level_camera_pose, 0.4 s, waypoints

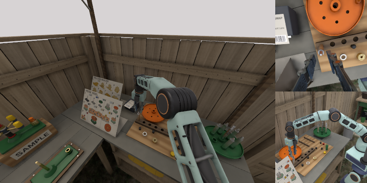R 9 556 540, -1 100 1, 91 2 -42, 36. Base. Camera 727, 0 57 82, 100 0 0
R502639385499600501591502458036 B500500500

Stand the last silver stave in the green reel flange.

R502652385499600501591502459036
